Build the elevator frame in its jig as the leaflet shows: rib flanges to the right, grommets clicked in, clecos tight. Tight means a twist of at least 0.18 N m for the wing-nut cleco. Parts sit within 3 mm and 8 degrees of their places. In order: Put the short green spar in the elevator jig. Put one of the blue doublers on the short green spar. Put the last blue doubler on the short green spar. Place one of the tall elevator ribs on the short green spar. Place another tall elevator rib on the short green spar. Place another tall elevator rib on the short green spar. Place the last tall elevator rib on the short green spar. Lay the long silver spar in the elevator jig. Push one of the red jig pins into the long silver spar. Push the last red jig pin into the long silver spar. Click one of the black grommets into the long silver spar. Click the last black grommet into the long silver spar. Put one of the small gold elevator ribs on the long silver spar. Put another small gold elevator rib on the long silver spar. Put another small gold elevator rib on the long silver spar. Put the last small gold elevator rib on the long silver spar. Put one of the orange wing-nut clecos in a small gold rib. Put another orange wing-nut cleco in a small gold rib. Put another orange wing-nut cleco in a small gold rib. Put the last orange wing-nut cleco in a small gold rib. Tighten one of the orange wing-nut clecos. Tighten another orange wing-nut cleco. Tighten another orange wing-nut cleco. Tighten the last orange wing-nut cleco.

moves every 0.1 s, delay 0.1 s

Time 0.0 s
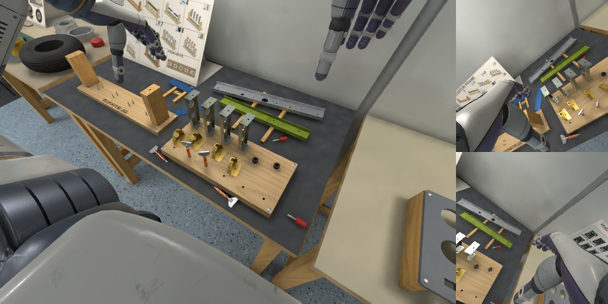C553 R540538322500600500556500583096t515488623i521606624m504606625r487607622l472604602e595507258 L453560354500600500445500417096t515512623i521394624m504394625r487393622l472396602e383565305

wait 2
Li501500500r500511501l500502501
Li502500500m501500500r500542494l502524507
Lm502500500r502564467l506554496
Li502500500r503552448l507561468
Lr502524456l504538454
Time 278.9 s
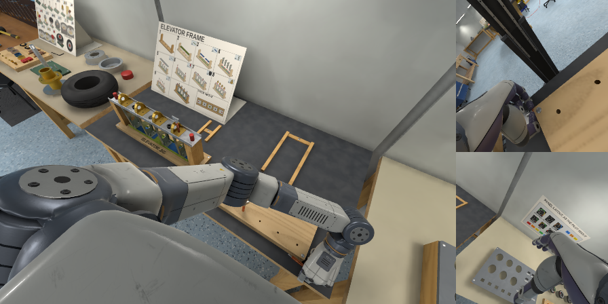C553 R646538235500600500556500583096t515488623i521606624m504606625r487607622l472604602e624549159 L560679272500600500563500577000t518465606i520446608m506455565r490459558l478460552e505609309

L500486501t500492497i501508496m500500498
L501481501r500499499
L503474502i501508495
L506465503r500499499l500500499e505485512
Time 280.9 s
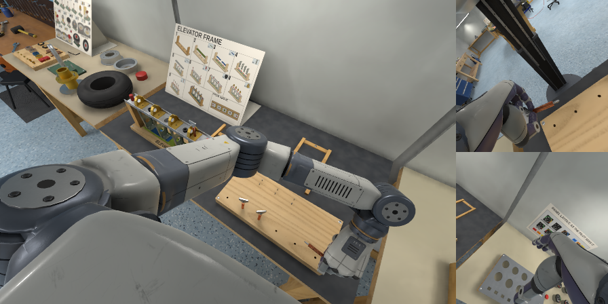C552 R646539235500600500556500583096t515488623i521606624m504606625r487607622l472604602e623549160 L564650274500600500563500577000t517465606i519447608m507455564r490457557l478459552e508593320

B505564532
B507564533
B508562532
B508558529
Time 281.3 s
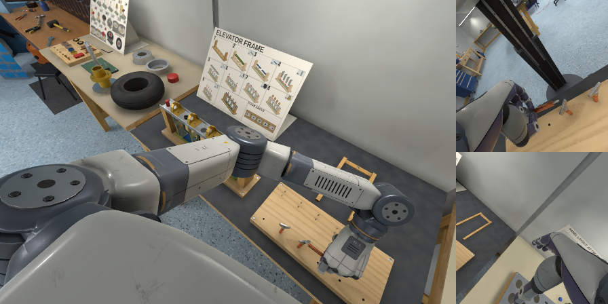C553 R646538235500600500556500583096t515488623i521606624m504606625r487607622l472604602e624549159 L564650274500600500563500577000t518465606i519447608m507455563r490457556l478459551e509593320

Lt501494498i501506497 B509550525
B509541521
Lt501494497 B507531516
Li501506496 B504519510
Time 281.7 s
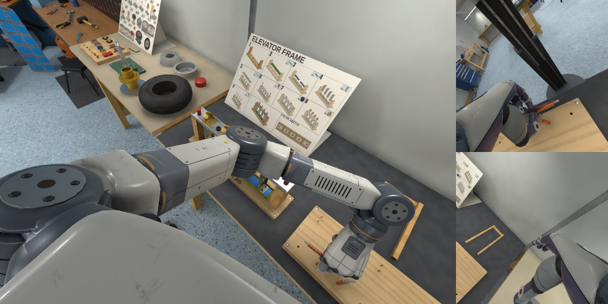C553 R646538235500600500556500583096t515488623i521606624m504606625r487607622l472604602e625549158 L565649273501600499563500577000t518465607i519447608m507455563r490457556l478459551e510593319

B502508505
hold
Lt501493497
Li502507496
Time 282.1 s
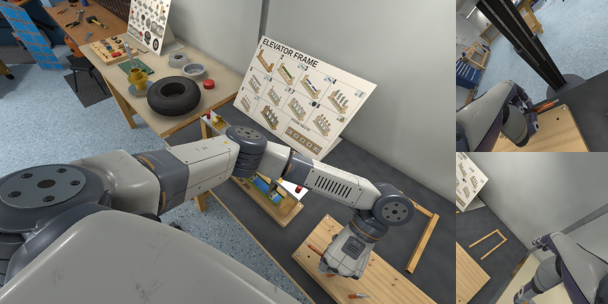C553 R646538235500600500556500583096t515488623i521606624m504606625r487607622l472604602e624549158 L564650274500600500563500577000t518465606i519447608m507455563r490457556l478459551e509593319

hold
hold
Li499507495
Lt501494497i499506496
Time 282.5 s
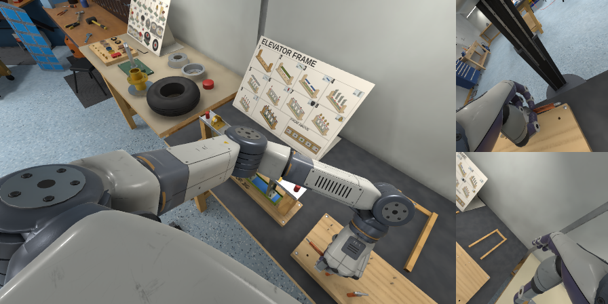C553 R646538235500600500556500583096t515488623i521606624m504606625r487607622l472604602e624549159 L564650274500600500563500577000t518465607i522447608m507455563r490457556l478459551e509593320

Lt501496498i499504497
Lt501497498i501503498l500500501
Lm500500501r500500501
L497497504500498498500
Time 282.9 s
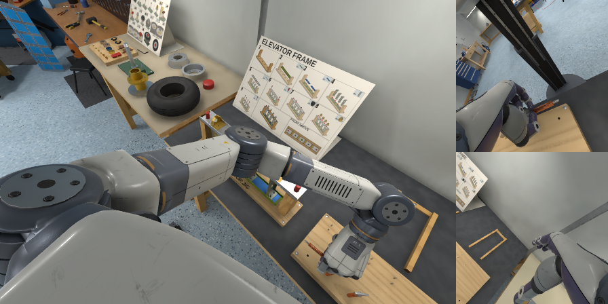C553 R646539235500600500556500583096t515488623i521606624m504606625r487607622l472604602e623549159 L564650274500600500563500577000t518465607i519447608m507455563r490457556l478459551e509593320

L493492511501493493500
L488486520501488489500i500504498
L483482526501485485500t501496498l501500500
L480479529501483482500r500500499
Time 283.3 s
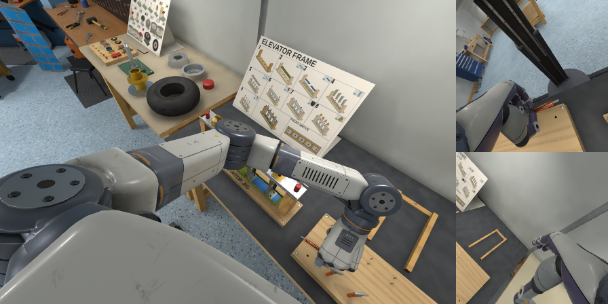C553 R646539235500600500556500583096t515488623i521606624m504606625r487607622l472604602e623549159 L562646278509600501556494583000t518465606i519447608m507455564r490457557l478459552e500593327

L479478531502481481500t501495498i501504497m500500499
L479477531502481481500
L480477530502481481500i501505497l500500499
L480478530501481481500
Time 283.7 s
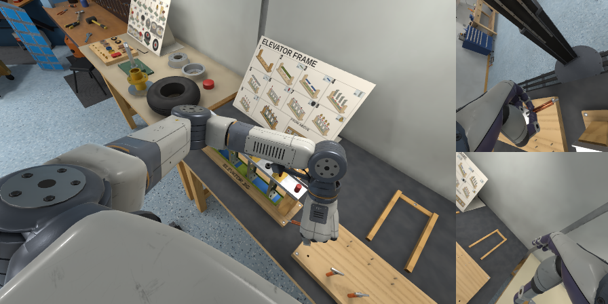C553 R646538235500600500556500583096t515488623i521606624m504606625r487607622l472604602e624549159 L554637291534593510528479594000t518465606i519447608m507455563r490457557l478459552e474591339

L480478530501481481500
L480478531502481481500t501494498i501506497
L481478530502481481500
L481479530502481481500t501494497i501506496
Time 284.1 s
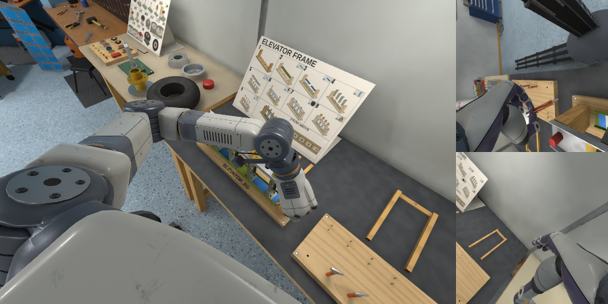C553 R646538235500600500556500583096t515488623i521606624m504606625r487607622l472604602e624549159 L546627305554580525494474596000t518465606i519447608m507455563r490457556l478459551e446590341

L481479530502481481500t501493497i501507496
L482479530502481481500t501492496i502507495
L483481529503480481500
L484484529504480481500
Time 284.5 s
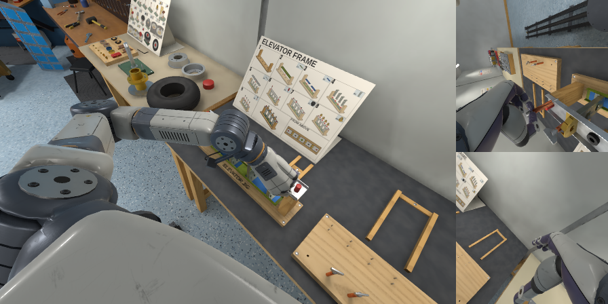C553 R646538235500600500556500583096t515488623i521606624m504606625r487607622l472604602e624549159 L539617319564562544460478589000t518465607i519447608m507455563r490457556l478459551e421585335

L485486529505481481500i500508495
L487490528506481482500
L489494526507480483500
L492499526509480484500
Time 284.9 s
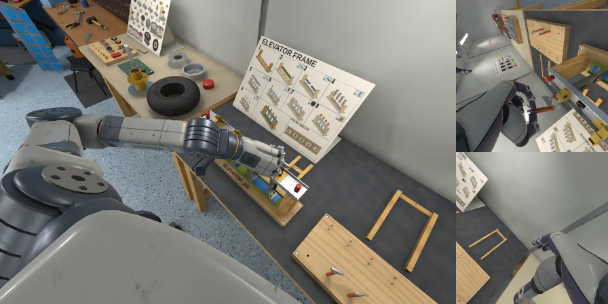C553 R646538235500600500556500583096t515488623i521606624m504606625r487607622l472604602e624549159 L532609333561539569429489569000t517465607i524448608m507455563r490457556l478459551e404587322

L494504525511479485500
L496511524512478486500
L498517523512479489500t503492496i496507495
L499519519511481492500
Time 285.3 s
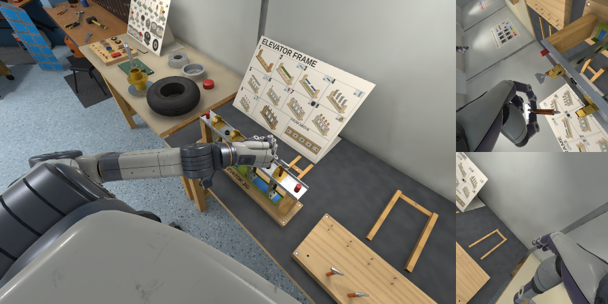C553 R646538235500600500556500583096t515488623i521606624m504606625r487607622l472604602e624549159 L529610343547518587412497548000t517465607i524449608m507455563r490457556l478459551e404605307

L501518513510485495500
L502514508507490497500
Lt503493496i499506496
Lt503494497i499505497
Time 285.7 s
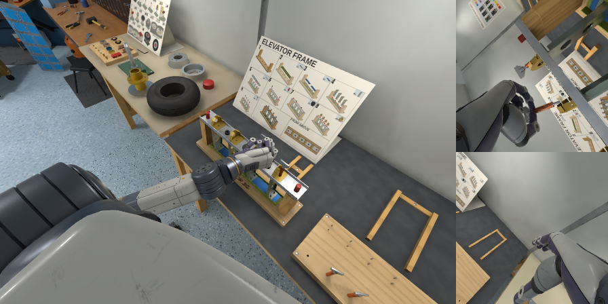C553 R646538235500600500556500583096t515488623i521606624m504606625r487607622l472604602e623549159 L528616349528502596404500528000t517465607i521448608m507455563r490457556l478459551e414624285

Li500504497
hold
L499501501i501505497
L498502502499499499500
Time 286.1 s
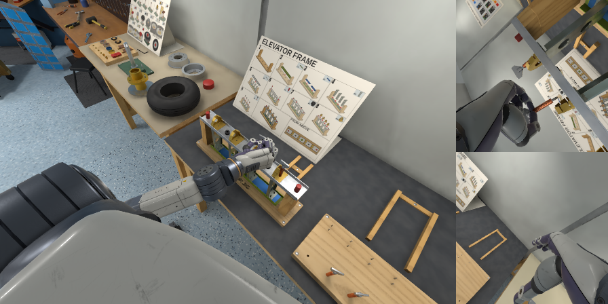C553 R646538235500600500556500583096t515488623i521606624m504606625r487607622l472604602e624549159 L528617349527501596404500527000t519465606i519447608m507455563r490457556l478459551e415625283

L496502503498499498500
L496502503498500498500
L496503503
L497504502499500499500
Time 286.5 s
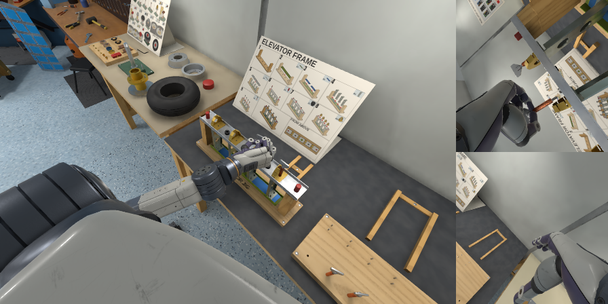C553 R646538235500600500556500583096t515488623i521606624m504606625r487607622l472604602e623549159 L527617351527502596404503527000t519465606i519447608m507455563r490457556l478459551e415625282

L499506501i501506496
L500506500t501493497
L501505499
L500505500
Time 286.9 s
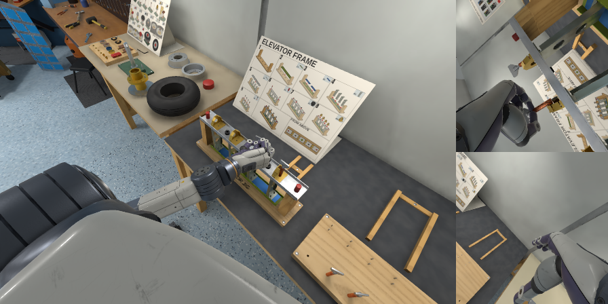C553 R646538235500600500556500583096t515488623i521606624m504606625r487607622l472604602e624549159 L526620351527503596404504527000t519465606i519447608m507455563r490457556l478459551e415626280

L500506500i501507496
L500506500
L500505500
L500504500
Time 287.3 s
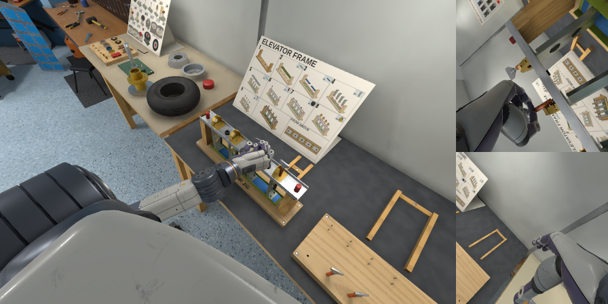C553 R646538235500600500556500583096t515488623i521606624m504606625r487607622l472604602e624549159 L526622351527503596404504527000t519465606i519447608m507455563r490457556l478459551e415627278

L500502500
L500501500
L500502500
hold
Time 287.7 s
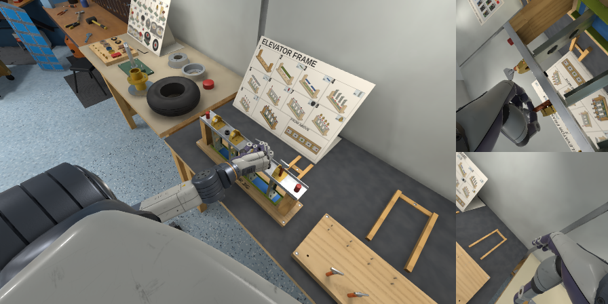C553 R646538235500600500556500583096t515488623i521606624m504606625r487607622l472604602e624549159 L526623351527503596404504527000t519465606i519447608m507455563r490457556l478459551e416627277

L500502500
L500503500
L500500500
hold
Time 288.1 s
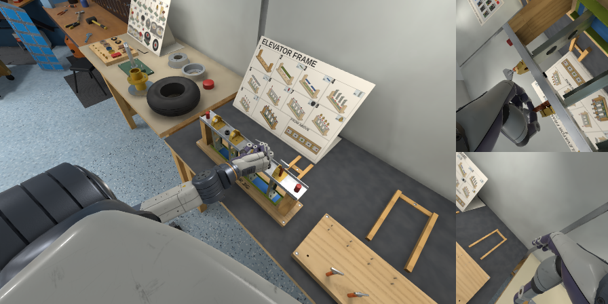C553 R646538235500600500556500583096t515488623i521606624m504606625r487607622l472604602e624549159 L526624351527503596404504527000t518465606i519447608m507455563r490457556l478459551e416627276

hold
hold
hold
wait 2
L500498500
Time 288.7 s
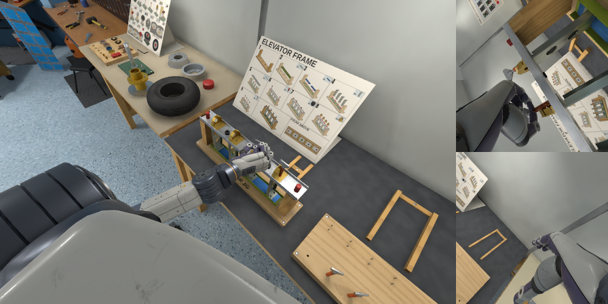C553 R646538235500600500556500583096t515488623i521606624m504606625r487607622l472604602e624549159 L526624351527503596404504527000t518465606i519447608m507455563r490457556l478459551e416627277

L500496500
hold
L501499501501501500500
hold
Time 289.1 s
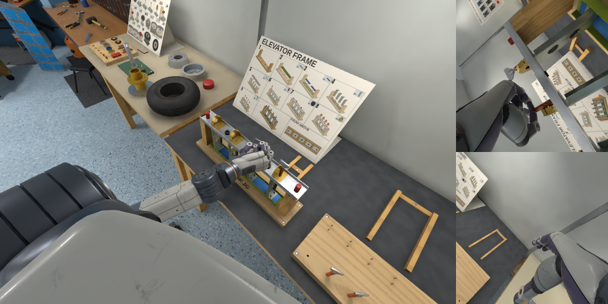C553 R646538235500600500556500583096t515488623i521606624m504606625r487607622l472604602e624549159 L526623351527503596404504527000t518465606i519447608m507455563r490457556l478459551e416627278

L501501500
hold
L500502500
hold
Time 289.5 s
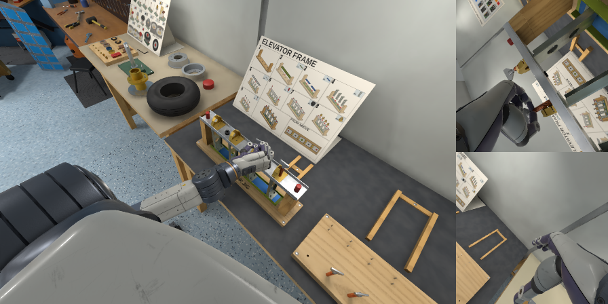C553 R646538235500600500556500583096t515488623i521606624m504606625r487607622l472604602e624549159 L527623351528502596404504528000t518465606i519447608m507455563r490457556l478459551e416627278

L500502500
L500503500
L500505500
L500506500
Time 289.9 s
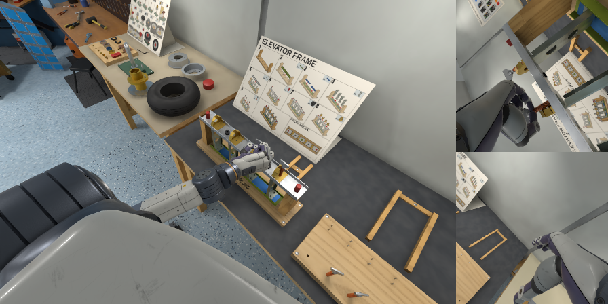C553 R646538235500600500556500583096t515488623i521606624m504606625r487607622l472604602e624549159 L527624351528502596404504528000t518465606i519447608m507455563r490457556l478459551e416627277

L500500500
hold
Lt501493497i502508495
L500500501
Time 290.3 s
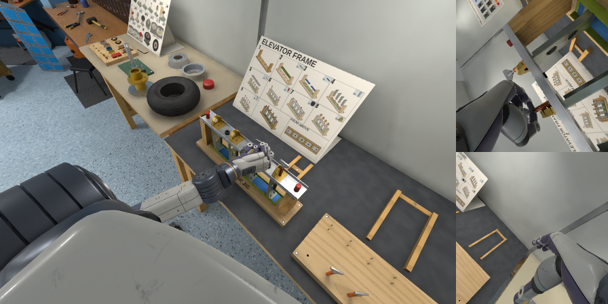C553 R646539235500600500556500583096t515488623i521606624m504606625r487607622l472604602e624549159 L527624351528502596404503528000t518465606i519447608m507455563r490457556l478459551e416627277

hold
hold
hold
L499495500
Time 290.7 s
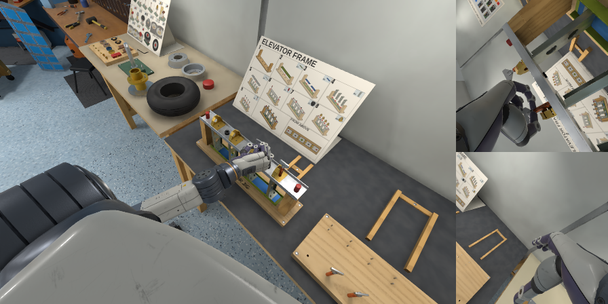C553 R646538235500600500556500583096t515488623i521606624m504606625r487607622l472604602e623549159 L527624351528502596404504528000t519465607i523448608m507455563r490457556l478459551e416627277

L499490500
L500488500
L501488500t501495498i497506496
L500488500t502497498i497503497
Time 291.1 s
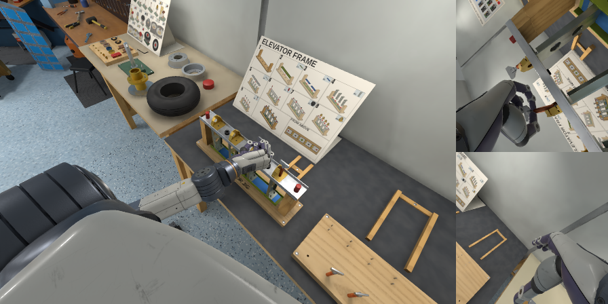C553 R646538235500600500556500583096t515488623i521606624m504606625r487607622l472604602e624549159 L527620351528502596404504528000t518465607i523448608m507455563r490457556l478459551e415626280

L500489500m500500501l500500501
Li500503498r500500501
L500498500
hold
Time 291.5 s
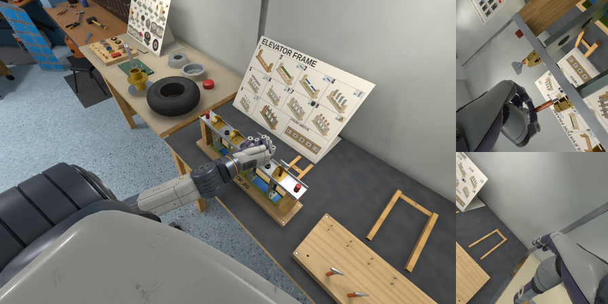C553 R646538235500600500556500583096t515488623i521606624m504606625r487607622l472604602e624549159 L527616351528502596404504528000t518465606i520447608m507455564r490457557l478459551e414625283

Ll501500501
L500499499i501504498
L500494500t501496499l501500500
L500489500r500500499
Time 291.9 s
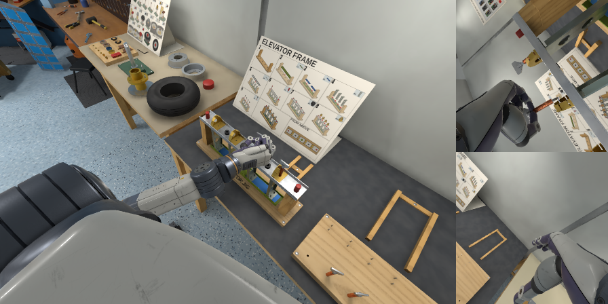C553 R646538235500600500556500583096t515488623i521606624m504606625r487607622l472604602e624549159 L527616351528502596404504528000t519465606i519447608m507455564r490457557l478459552e414625284

L500485500i500504497m500500499l500500499
L500486500t500495498i500505497
L500491500
Lr499499499
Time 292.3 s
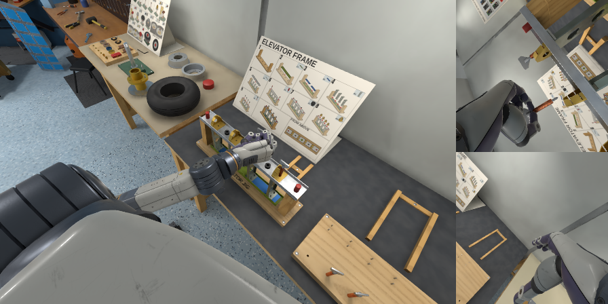C553 R646538235500600500556500583096t515488623i521606624m504606625r487607622l472604602e624549159 L527611351528502596404504528000t518465607i519448608m507455563r490458557l478459551e413623288

Lt501495498i501505497
hold
B499500499
B498495492
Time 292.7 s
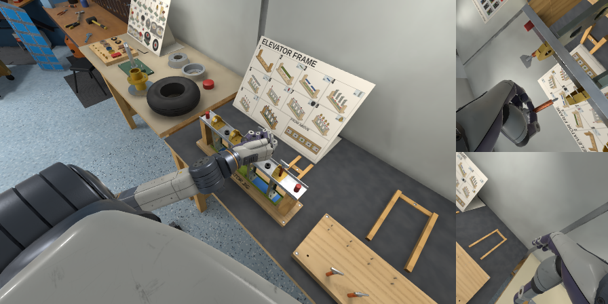C553 R646538235500600500556500583096t515488623i521606624m504606625r487607622l472604602e624549159 L527610351528502596404504528000t518465607i519448608m507455563r490457556l478459551e413622289

B497486480
Lt501494497 B494476465
Li501506496 B492466452
B492458440
